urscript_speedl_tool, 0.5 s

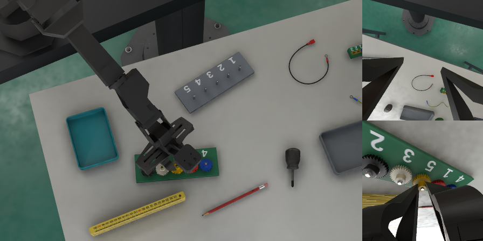R -28 1381 387, 27 93 -25, 69 0 73, 13. L 207 1241 799, -1 100 5, 93 0 38, 66. Camera 1416, -1 94 34, 100 1 0

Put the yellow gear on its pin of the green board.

speedl(in_tool([0.000, 0.005, 0.004, -0.01, -0.01, 0.00]), a=5) # right
rq_move(147) # right
speedl(in_tool([0.000, 0.000, -0.001, 0.00, 0.00, 0.00]), a=5) # left
rq_move(0) # left
